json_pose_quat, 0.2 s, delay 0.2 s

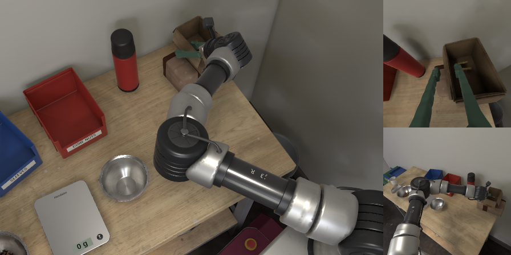R 725 -154 155, 69 -7 -72, -12 -99 -1, 38. Camera 120 450 1271, 32 -34 -88, -68 -73 4
{"arm": {"position": [0.725, -0.154, 0.155], "rotation": [0.017, 0.925, -0.055, 0.375], "gripper": 0.038}}

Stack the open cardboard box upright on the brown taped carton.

{"arm": {"position": [0.725, -0.154, 0.157], "gripper": 0.040}}
